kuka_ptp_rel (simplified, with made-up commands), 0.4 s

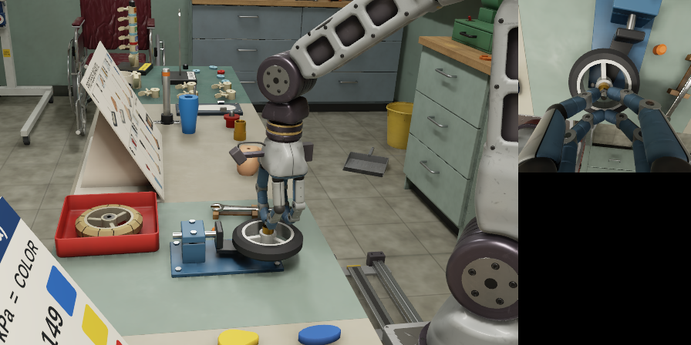R joints 40 0 129 0 51 41, 595 -230 88, 0 0 -100, 16 -99 0, 7, tips 18 -12 146, 18 11 146, -18 5 144, -18 -6 144. Torso joints 219. Camera 805 630 551, -18 -90 -39, -98 18 4

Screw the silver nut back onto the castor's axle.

PTP_REL {A1 -2.39, A2 -0.60, A3 0.71, A4 0.04, A5 -0.13, A6 52.40}
GRIP(0.0)
